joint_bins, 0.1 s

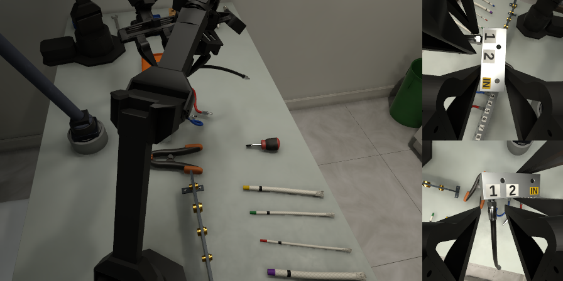R joints 55 31 43 16 119 51, 279 -77 244, -33 -5 -94, -17 99 1, 35. L joints 67 8 90 15 39 160, 235 -38 233, 12 -69 -71, -98 -18 1, 30. Camera 151 -651 672, 20 62 -76, 95 -32 0

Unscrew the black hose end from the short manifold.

128 128 128 128 128 128 128 128 128 128 128 128 128 99
